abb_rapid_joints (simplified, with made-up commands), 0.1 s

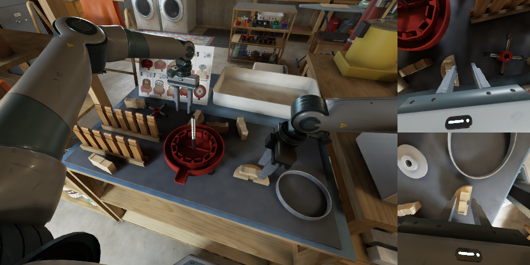R joints 99 35 -108 122 -91 67 -3, 496 -99 74, 0 14 -99, -100 1 0, 46. L joints 102 28 -121 66 115 -79 27, 719 273 85, -14 1 -99, 6 100 0, 47. Torso joints 657. Base. Head 17 46. Camera 134 23 583, 66 20 -72, 29 -96 0
T_ROB_R: MoveAbsJ [99.2,34.5,-108.5,122.1,-90.6,66.9,-3.1], v10, fine, tool0;
T_ROB_R: g_MoveTo 45.9;
T_ROB_L: MoveAbsJ [102.1,27.7,-121.3,65.5,114.9,-78.8,27.0], v10, fine, tool0;
T_ROB_L: g_MoveTo 46.6;
Set_torso [657.0];
Set_base [0.0,0.0,0.0];
Set_head [16.6,45.9];

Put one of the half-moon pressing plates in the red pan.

T_ROB_R: MoveAbsJ [98.5,34.5,-108.8,122.0,-91.4,66.5,-2.9], v30, fine, tool0;
T_ROB_L: MoveAbsJ [102.2,27.7,-121.3,65.6,114.9,-78.9,27.0], v20, fine, tool0;
Set_base [0.0,0.1,0.0];
